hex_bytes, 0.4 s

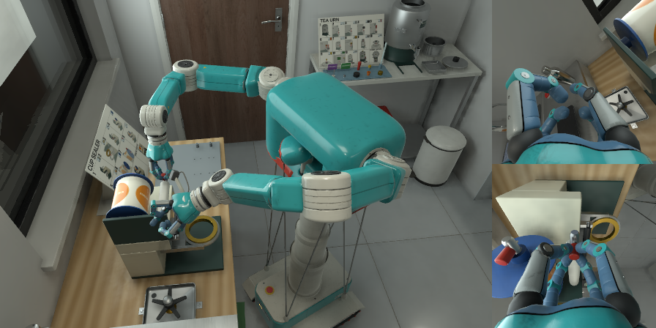R -305 872 850, -1 97 -24, 78 -14 -61, 10, tips 0 -11 122, 12 0 122, 0 12 122, -11 0 123. L -261 762 569, -89 41 -20, -20 5 98, 6, tips 0 0 123, 19 0 91, 0 -19 91, -19 0 91. Base. Camera 1190, -2 70 72, 100 3 0

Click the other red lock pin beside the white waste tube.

8157F087883380D7F7FFF80080080080080080080D80880E8008008008008007FC800800800F2F800800800800800800800800800800800800800800800
